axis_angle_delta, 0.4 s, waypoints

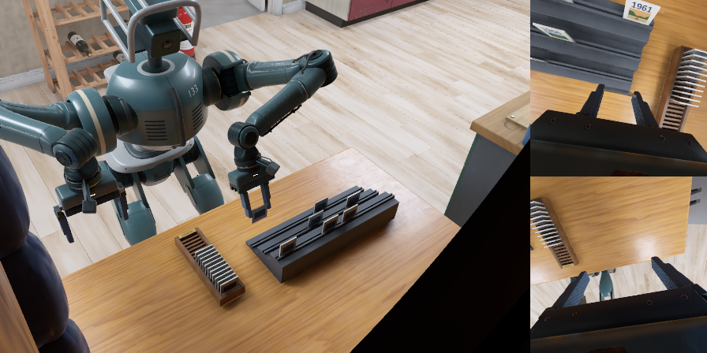R 394 -326 1005, 0 0 -100, 0 -100 0, 110. L 440 67 878, 34 1 -94, 1 -100 0, 49. Base. Camera 1162 -457 1772, -60 45 -66, 58 82 3

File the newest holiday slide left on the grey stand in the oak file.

right position: 0.0 0.0 0.0; rotation: 0.97 -0.22 0.08 0.1
left position: -0.8 -11.6 0.3; rotation: -0.84 -0.31 -0.44 0.4; gripper: 4.4
base: 0.0 0.0 0.0
